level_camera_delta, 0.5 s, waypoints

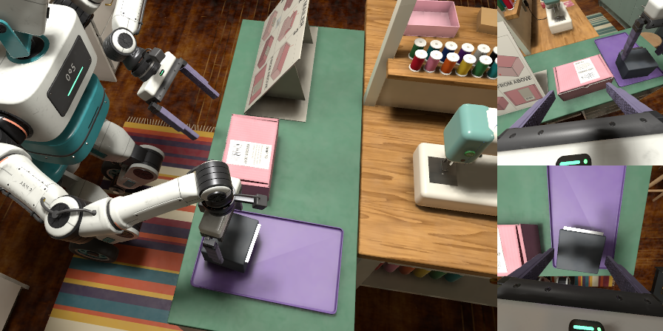R -71 913 338, 3 100 -1, -31 0 -95, 128. L -137 839 632, 67 71 -24, -33 0 -94, 128. Base. Camera 1016, -2 87 49, 100 2 0

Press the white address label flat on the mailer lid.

R463457497490496466500 L490492555500522500500 B500500500
